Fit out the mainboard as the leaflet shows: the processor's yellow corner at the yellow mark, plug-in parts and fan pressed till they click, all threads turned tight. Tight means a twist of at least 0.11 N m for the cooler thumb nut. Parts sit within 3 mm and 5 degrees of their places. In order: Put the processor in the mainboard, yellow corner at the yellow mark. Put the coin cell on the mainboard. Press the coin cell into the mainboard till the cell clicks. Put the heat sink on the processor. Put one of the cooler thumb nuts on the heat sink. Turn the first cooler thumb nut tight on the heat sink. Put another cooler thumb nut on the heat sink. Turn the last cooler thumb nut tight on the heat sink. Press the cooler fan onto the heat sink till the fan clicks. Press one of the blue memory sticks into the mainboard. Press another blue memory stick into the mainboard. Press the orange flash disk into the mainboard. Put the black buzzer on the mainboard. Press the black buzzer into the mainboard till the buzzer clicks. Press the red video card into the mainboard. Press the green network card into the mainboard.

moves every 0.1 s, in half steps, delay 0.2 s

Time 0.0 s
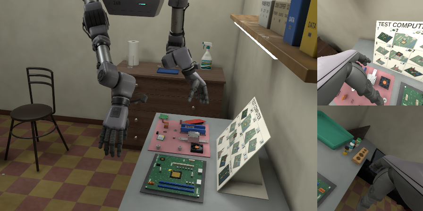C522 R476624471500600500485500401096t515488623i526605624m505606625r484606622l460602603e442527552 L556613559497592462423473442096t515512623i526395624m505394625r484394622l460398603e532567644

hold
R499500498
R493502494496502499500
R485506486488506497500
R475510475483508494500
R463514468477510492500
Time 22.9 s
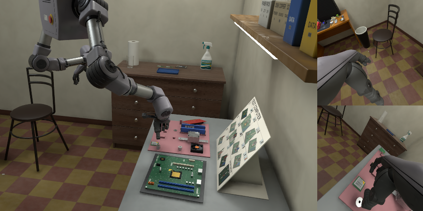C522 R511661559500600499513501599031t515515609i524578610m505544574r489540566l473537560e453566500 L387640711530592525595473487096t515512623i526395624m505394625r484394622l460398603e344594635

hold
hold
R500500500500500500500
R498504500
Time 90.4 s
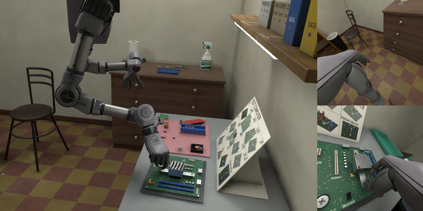C522 R513662496501600500543500410007t515531624i522561625m505545563r488543556l472540551e423597523 L476640684538592507576473441096t515512623i526395624m505394625r484394622l460398603e400594639

R500500500500592502500t502513496i499490497
R502500500500592502500t503515495i499489496m500500499r500500499l500500499
R502500500500588502500i499488496
R500500498500572502500
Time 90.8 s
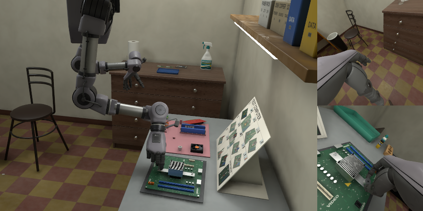C522 R513662497501600500480500402006t514532624i522561625m505545563r488543556l472540552e439601528 L476640684538592507576473441096t515512623i526395624m505394625r484394622l460398603e400594639

R500500498500552502500
R500500498500530500500
Rt504513497i499490497
Rt504511497i499492497
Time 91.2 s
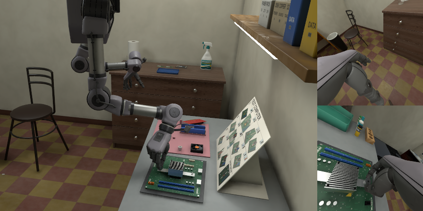C522 R513662497500600499438500421006t514532624i522561625m505545562r488543555l472540551e449601527 L476640684538592507576473441096t515512623i526395624m505394625r484394622l460398603e400594639

Rt504513496i499490496
Rt503508498i499494498
Rt501503500i500498500
Rt500499500i500500501
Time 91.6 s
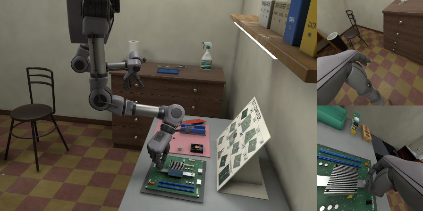C522 R513662497500600500437500422008t513531625i522561626m505545562r488543555l472540551e449601527 L476640684538592507576473441096t515512623i526395624m505394625r484394622l460398603e400594639

Ri500501500
hold
Rt501500500i500501500
Rt500498500i500503500
Rt500497500i500503500
Rt500497500
Rt501498500m500499503r500499503l500499502
R500500500502496500500t501500500i500501500m500498507r500499505l501498505
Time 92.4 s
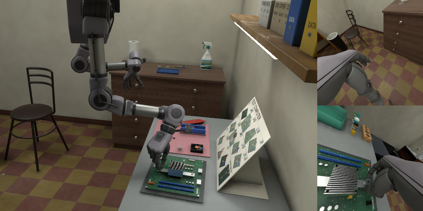C522 R513662497500600500437500422012t513527625i522564625m505545562r488543555l472540551e449601527 L476640684538592507576473441096t515512623i526395624m505394625r484394622l460398603e400594639

R500496498502478500500t501500500m500498508r500499506l501498507
R499490498500452500500m500499507r500499505
R498488500500420500500t501500500m500500505r500499505l500500504
R498488500500398500500r500499504
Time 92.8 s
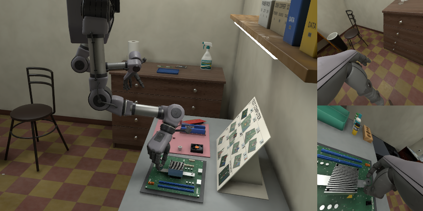C522 R514661497500600500445500416013t514527625i522566625m505543570r488542561l473538556e445601527 L476640684538592507576473441096t515512623i526395624m505394625r484394622l460398603e400594639

R499488496498388500500r500499503
R499490496499384498500
R501494496500382498500m500500501
R501498496500384498500
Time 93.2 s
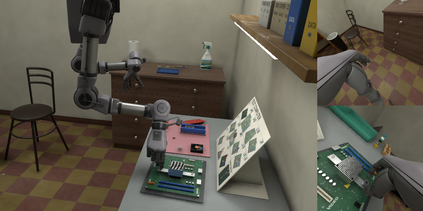C522 R513659496499600500514500401013t515527625i522566625m505543573r489540566l473538559e426598524 L476640684538592507576473441096t515512623i526395624m505394625r484394622l460398603e400594639

R503500497500384498500
R502500499502382499500
R504498499502386499500
R504498499502384499500
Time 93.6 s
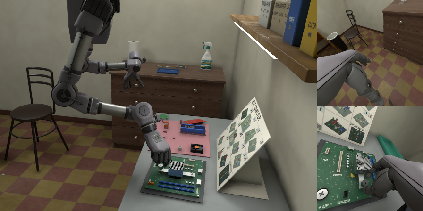C522 R513658496499600499583500444013t515527625i522566625m505543574r489540566l473538559e413589507 L476640684538592507576473441096t515512623i526395624m505394625r484394622l460398603e400594639

R504498501502388499500
R502498500502396499500
R504498501502398500500
R504500501504400501500
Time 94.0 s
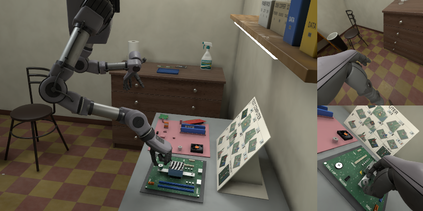C522 R514658496500600499598501520013t515527625i522566625m505543574r489540566l473538559e417578484 L476640684538592506576473441096t515512623i526395624m505394625r484394622l460398603e400594639

R503498503504396501500
R503496503504388501500
R503498505502386500500
R503502505504382501500
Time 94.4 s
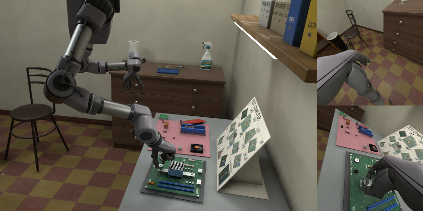C522 R514659496500600499561501580013t515527625i522566625m505543574r489540566l473538559e432573472 L476640684538592507576473441096t515512623i526395624m505394625r484394622l460398603e400594639

R501508504501382502500
R501510504501382502500
R499510504501394504500
R499510504499414504500
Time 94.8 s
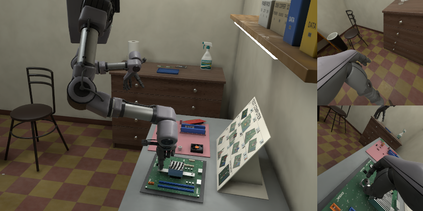C522 R515660497502600499482501598013t515527625i522566625m505543574r489540566l473538559e449584483 L476640684538592507576473441096t515512623i526395624m505394625r484394622l460398603e400594639

R500508502499442504500
hold
R500500500500492502500
hold
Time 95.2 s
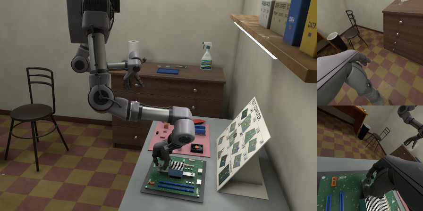C522 R514662497500600501434500576013t515527625i522566625m505543574r489540566l473538559e459590494 L476640684538592507576473441096t515512623i526395624m505394625r484394622l460398603e400594639

hold
Rt500504500i500497500
R500500500498502500500t500506500i500495500
hold
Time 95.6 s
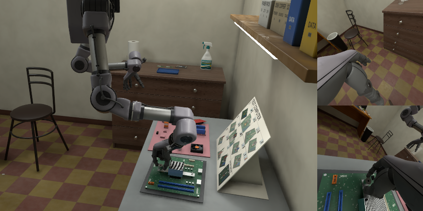C522 R515662497500600501433500575013t515527625i522566625m505543574r489540566l473538559e459590494 L476640684538592507576473441096t515512623i526395624m505394625r484394622l460398603e400594639

R498500500500502500500t500505500i500499500
R500500498500504500500t501503499i500497499
R500500498500506500500t501508497i499491497m500500498r500500498l500500499
R500500500500520500500t502513496i499486495m500500497r500500497l500500497
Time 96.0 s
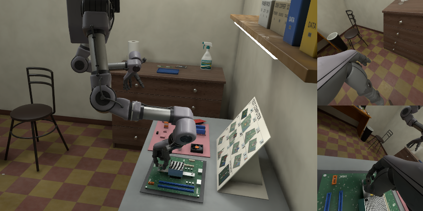C522 R514662497500600500434500576007t515531625i522563626m505543574r489540566l473538559e458590494 L476640684538592507576473441096t515512623i526395624m505394625r484394622l460398603e400594639

R500500500500538500500t502514496i499485495m500500497
R500500498500562500500t502514496m500500497r500500497
R502500499502580500500m500500497r500500497l500500498
R502500499502588499500t502509497i499491497m500500497l500500498
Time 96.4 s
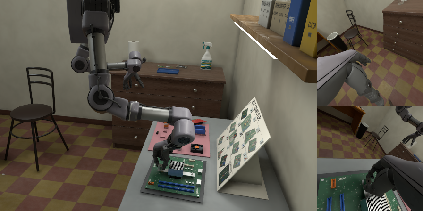C522 R514662497500600499450500587005t514532624i522561625m505543571r489540563l473538556e454587488 L476640684538592507576473441096t515512623i526395624m505394625r484394622l460398603e400594639

R503498497500592498500t502507498i499492498m500500497r500500497l500500498
R501498496500590498500t502509498i499491497m500500497l500501498
R501500496500590498500t503510497i499489496m500500497r500501497l500501498
R501500496500590500500t503512496i499487495m500500497l500501498
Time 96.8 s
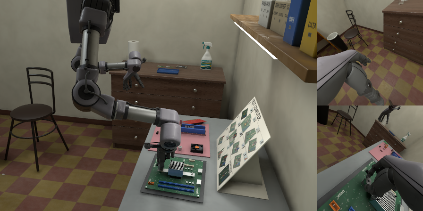C522 R514662497499600500511501599005t514532624i522562626m505543567r489540560l473538554e441579477 L476640684538592507576473441096t515512623i526395624m505394625r484394622l460398603e400594639

R501500496500592500500t503513496i499486495r500501498l500501498
R501500496499590498500m500501498r500501499
R501500496499592498500t502508498i499490497r500501499l500501499
R499500498500592498500t502509498i499489497m500501499r500501499
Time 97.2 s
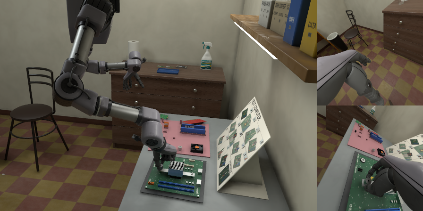C522 R514662496499600500568501573005t515533624i522562625m505543564r488541557l472539552e427575476 L476640684538592507576473441096t515512623i526395624m505394625r484394622l460398603e400594639

R499498498500590498500t502510497i499488496m500501499r500501499
R499500498498592500500t502512496i499487495
R499500498498592500500t503513496i499486495
R499500498498590500500
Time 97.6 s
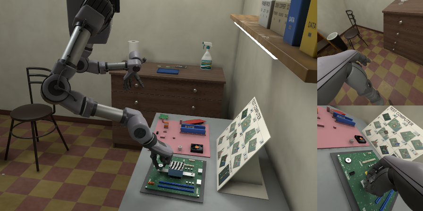C522 R514662496500600501599500517006t515533624i522562626m505545563r488543556l472540551e415582491 L476640684538592507576473441096t515512623i526395624m505394625r484394622l460398603e400594639

R499500498498590500500
R500500498498590501500
R500500498498590501500t503511497i499489496
R500498500498592501500t502507498i499493498
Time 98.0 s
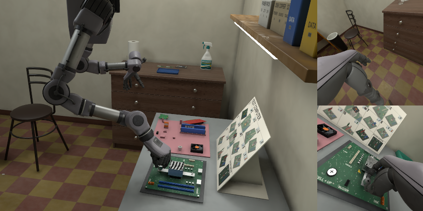C522 R514662496500600501589501455006t514532624i522561625m505545562r488543556l472540551e414590508 L476640684538592507576473441096t515512623i526395624m505394625r484394622l460398603e400594639

R498500500498592500500t502509498i499492498
R498500500498590500500t503511497i499491497
R500500500498592501500t503513496i499489496
R500500500500590502500t503514496i499488496
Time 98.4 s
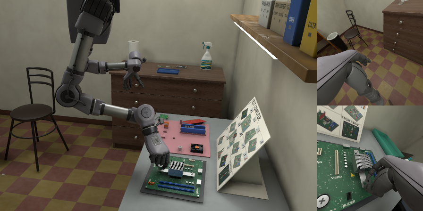C522 R513662496501600501543500410007t514531624i522560625m505545562r488543556l472540551e423597523 L476640684538592507576473441096t515512623i526395624m505394625r484394622l460398603e400594639

R502500500500590502500t503515495i499488495
R502500500500590502500
R502500500500588502500
R502500499500574502500t505514496
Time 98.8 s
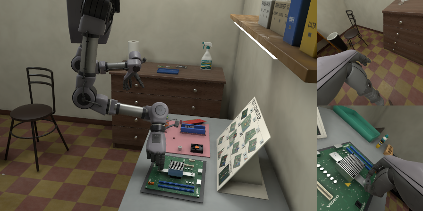C522 R513662497501600500481500402006t514532624i522560625m505545562r488543556l472540551e439601528 L476640684538592507576473441096t515512623i526395624m505394625r484394622l460398603e400594639

R500500498500552502500
R500498498502530500500
R500500498502510500500
Rt504512497i499490497
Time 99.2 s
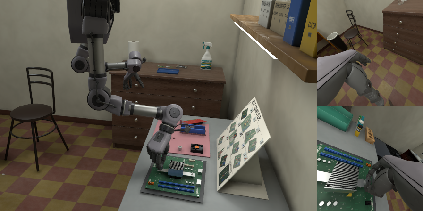C522 R513662497500600499439500421006t514532624i522560625m505545562r488543556l472540551e449601527 L476640684538592507576473441096t515512623i526395624m505394625r484394622l460398603e400594639

Rt504511497i499492497
R501498496500500500500t503509498i499493498
Rt501503499i500497499
R500500498t500500499i500500499
R500500498t500499500i500501500
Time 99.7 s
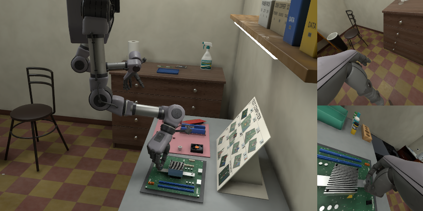C522 R513662497500600500437500422007t514531624i522561625m505545562r488543556l472540551e449601527 L476640684538592507576473441096t515512623i526395624m505394625r484394622l460398603e400594639

Ri500501500
Rt501500500i500501500
Rt501499500i500502500
Rt501498500
R500500500500496500500
R500494500500478500500m500500501r500500501
R500490500500452500500i500501500m500499505r500498505l500499504
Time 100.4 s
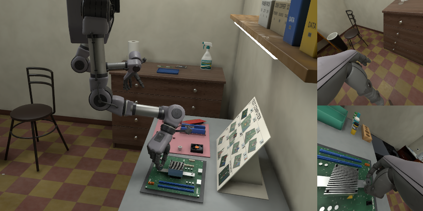C522 R513662497500600500437500422012t514528624i522563625m505545562r488543556l472540551e449601527 L476640684538592507576473441096t515512623i526395624m505394625r484394622l460398603e400594639

R499488498500422500500i500502500m500499506r500497506
R497488497500398500500t501500500m500500506r500498507l500499504
R497490495500386500500i500501501m500500506r500499505l500499504
R499492496500384498500i500501501m500499505r500500504l500499504
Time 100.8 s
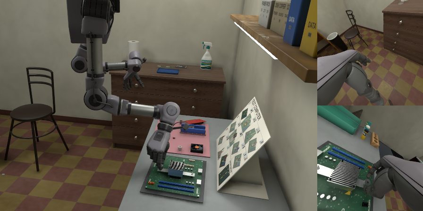C522 R514660497500600500473500404012t514527624i522565625m505544568r489540561l473539555e437600528 L476640684538592507576473441096t515512623i526395624m505394625r484394622l460398603e400594639

R503494497500382498500m500499504l500499503
R502498499500384498500
R502500499500382498500
R502498499502382499500l500500501
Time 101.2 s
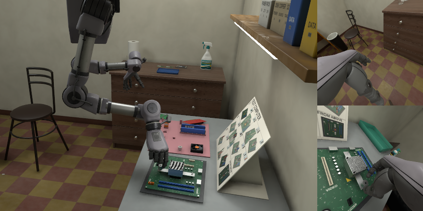C522 R514658496499600500552500415012t515527624i522566626m505543574r489540565l473538559e418595517 L476640684538592507576473441096t515512623i526395624m505394625r484394622l460398603e400594639

R502498499502384499500
R504498499502386499500
R502498499502390499500
R504498499504394499500
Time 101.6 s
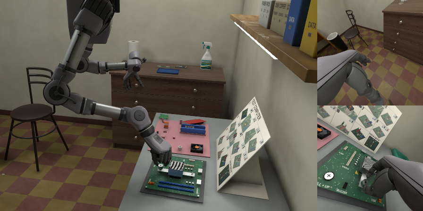C522 R514659496499600499598501481013t515527624i522566626m505543574r489540566l473538560e413584495 L476640684538592506576473441096t515512623i526395624m505394625r484394622l460398603e400594639

R504500501504400499500
R504500501502398500500
R501498502502398500500
R503496503504390501500
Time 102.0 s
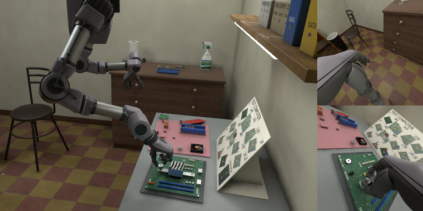C522 R514659496500600499585500553013t515527624i522566626m505543574r489540566l473538560e424574475 L476640684538592507576473441096t515512623i526395624m505394625r484394622l460398603e400594639

R503498505504384501500
R503502505503384503500
R500508506501382502500
R501510504501384502500
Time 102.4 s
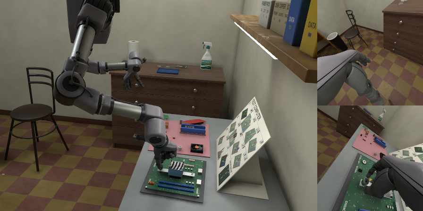C522 R515659496501600499523501597013t515527624i522566626m505543574r489540566l473538560e441577475 L476640684538592507576473441096t515512623i526395624m505394625r484394622l460398603e400594639

R499510504501394502500
R499510504501412504500
R500506502499444504500
R500504502499472504500
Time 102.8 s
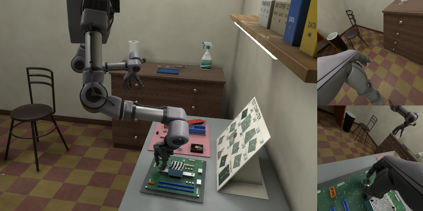C522 R515661497501600501449500586013t515527624i522566626m505543574r489540566l473538560e456589490 L476640684538592507576473441096t515512623i526395624m505394625r484394622l460398603e400594639

hold
R500500500
R500500500498500500500
hold
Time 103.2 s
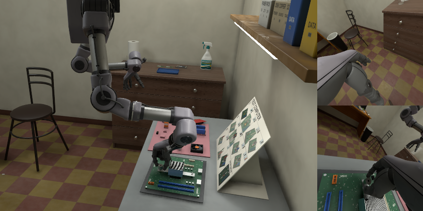C522 R515662497500600501434499575013t515527624i522566626m505543574r489540566l473538560e459590494 L476640684538592507576473441096t515512623i526395624m505394625r484394622l460398603e400594639

hold
Rt500503500i500496500
R500500500500502500500t500505500i500494500
Ri500494500
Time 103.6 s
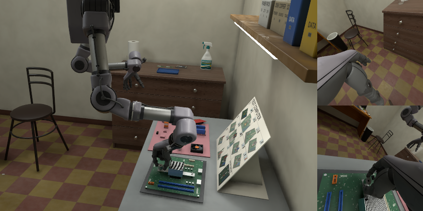C522 R515662497500600500434500575012t515527624i522566626m505543574r489540566l473538560e459590494 L476640684538592507576473441096t515512623i526395624m505394625r484394622l460398603e400594639

R500500498500502500500t500504500i500498499
R500500498500502500500t500502499i499495498
R500500498500506500500t501507498i499489497m500500498r500500499l500500498
R500500500500520500500t502512496i499484495m500500497r500500497
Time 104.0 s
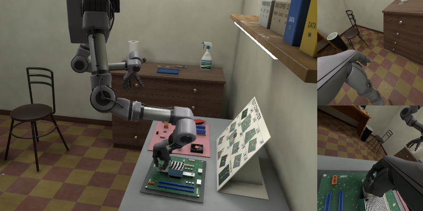C522 R515662497500600500435500576007t515531625i522563626m505543574r489540566l473538560e459590494 L476640684538592507576473441096t515512623i526395624m505394625r484394622l460398603e400594639

R500498498500538500500t502513496i499484494m500500497l500500497
R503498497500562500500t502514496m500500497r500500497
R503500497500580500500m500500497r500500497l500500498
R503498497500590498500m500500497l500500498
